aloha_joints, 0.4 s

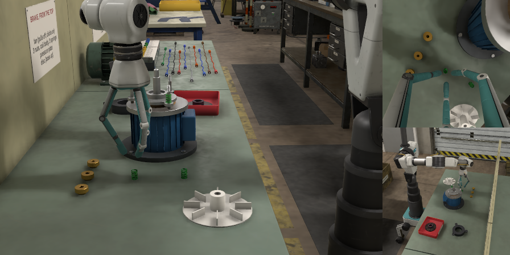R joints 108 16 -121 83 -71 67 59, 544 19 70, -1 -1 -100, -100 0 1, 30, tips 0 -21 200, 19 11 199, -18 11 199. Torso joints 327. Base. Camera 428 1027 466, -1 -95 -32, -100 1 -1
[1.884, 0.276, -2.104, 1.454, -1.245, 1.169, 1.037, 0.17, 0.000, -0.021, 0.200, 0.019, 0.011, 0.199, -0.018, 0.011, 0.199, 0.327, 0.000, 0.000, 0.000]

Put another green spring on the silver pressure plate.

[1.850, 0.265, -2.116, 1.440, -1.271, 1.135, 1.044, 0.17, 0.000, -0.021, 0.200, 0.019, 0.011, 0.199, -0.018, 0.011, 0.199, 0.327, 0.000, 0.000, 0.000]
